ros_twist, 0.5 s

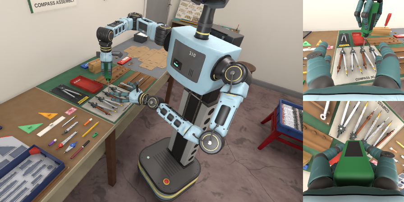R 357 -364 172, 0 1 -100, 50 87 0, 35, tips 19 -25 130, 19 26 131, -19 24 130, -19 -23 130. L 357 -184 151, 34 -92 -18, -94 -34 0, 112, tips 19 66 131, 19 -66 131, -19 -66 131, -19 66 131. Base. Camera 732 516 731, -51 -60 -62, -81 57 11

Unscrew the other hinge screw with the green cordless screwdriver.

right_twist: {linear: {x: 0.000, y: 0.000, z: -0.005}, angular: {x: 0.00, y: 0.00, z: 0.00}}
right_gripper: {position: 0.020}
right_thumb: {thumb_x: 0.000, thumb_y: 0.000, thumb_z: 0.000}
right_index: {index_x: 0.000, index_y: 0.000, index_z: 0.000}
right_middle: {middle_x: 0.000, middle_y: 0.000, middle_z: 0.000}
right_ring: {ring_x: 0.000, ring_y: 0.000, ring_z: 0.000}
left_twist: {linear: {x: 0.000, y: 0.000, z: 0.000}, angular: {x: 0.00, y: 0.00, z: 0.00}}
left_gripper: {position: 0.112}
left_thumb: {thumb_x: 0.000, thumb_y: 0.000, thumb_z: 0.000}
left_index: {index_x: 0.000, index_y: 0.000, index_z: 0.000}
left_middle: {middle_x: 0.000, middle_y: 0.000, middle_z: 0.000}
left_ring: {ring_x: 0.000, ring_y: 0.000, ring_z: 0.000}
cmd_vel: {linear: {x: 0.000, y: 0.000}, angular: {z: 0.000}}
